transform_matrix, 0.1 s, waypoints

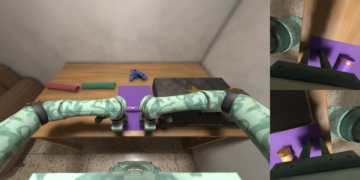R 342 -67 13, 0 -1 -100, -100 -1 0, 29. L 340 78 13, 1 1 -100, 100 0 1, 31. Base. Head 0 50. Camera 167 0 529, 64 0 -77, 0 -100 0
right matrix: 0.006 -1.000 0.000 0.342 -1.000 -0.006 -0.005 -0.067 0.005 0.000 -1.000 0.013; gripper: 0.029
left matrix: 0.004 1.000 0.005 0.340 1.000 -0.004 0.008 0.078 0.008 0.005 -1.000 0.013; gripper: 0.031
base: 0.000 0.000 0.000
head: -0.001 0.872

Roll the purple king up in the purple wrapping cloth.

right matrix: -0.008 -1.000 -0.002 0.341 -1.000 0.008 -0.009 -0.067 0.009 0.002 -1.000 0.011
left matrix: 0.003 1.000 0.014 0.340 1.000 -0.003 0.000 0.078 0.000 0.014 -1.000 0.011; gripper: 0.032
head: -0.004 0.872
